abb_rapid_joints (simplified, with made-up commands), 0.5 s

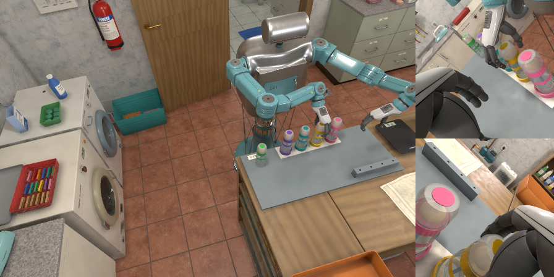R joints 94 -4 -93 100 51 -96 102, 424 103 995, 0 0 -100, 100 1 0, 67, tips 15 6 125, 21 87 126, 4 88 126. L joints 83 34 -43 55 95 -108 -74, 553 269 1085, 0 -1 -100, 14 99 -1, 70, tips 15 -4 125, 21 -89 125, 5 -89 125. Torso joints 322. Base. Camera 1172 -623 2063, -64 10 -76, 27 96 -9
T_ROB_R: MoveAbsJ [93.8,-4.0,-93.4,99.6,50.9,-95.6,102.4], v10, fine, tool0;
T_ROB_R: g_MoveTo 66.5;
T_ROB_R: Set_thumb [15.0,6.0,124.5];
T_ROB_R: Set_index [21.1,87.4,125.6];
T_ROB_R: Set_middle [3.6,87.7,125.6];
T_ROB_L: MoveAbsJ [83.1,33.6,-42.6,55.2,95.3,-107.9,-74.2], v10, fine, tool0;
T_ROB_L: g_MoveTo 70.1;
T_ROB_L: Set_thumb [14.6,-4.1,124.5];
T_ROB_L: Set_index [20.9,-89.2,125.4];
T_ROB_L: Set_middle [4.5,-89.3,125.0];
Set_torso [322.3];
Set_base [0.0,0.0,0.0];

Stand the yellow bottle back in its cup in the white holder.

T_ROB_R: MoveAbsJ [106.5,-1.7,-88.7,101.7,63.8,-96.0,100.3], v200, fine, tool0;
T_ROB_R: Set_thumb [15.1,6.1,124.5];
T_ROB_R: Set_index [21.0,87.0,125.6];
T_ROB_R: Set_middle [3.7,87.9,125.7];
T_ROB_L: MoveAbsJ [83.0,33.5,-42.7,55.0,95.2,-107.8,-74.3], v10, fine, tool0;
T_ROB_L: g_MoveTo 70.0;
T_ROB_L: Set_thumb [14.6,-4.5,124.5];
T_ROB_L: Set_index [20.9,-89.4,125.4];
T_ROB_L: Set_middle [4.6,-89.5,125.1];
Set_base [0.1,-0.1,0.0];
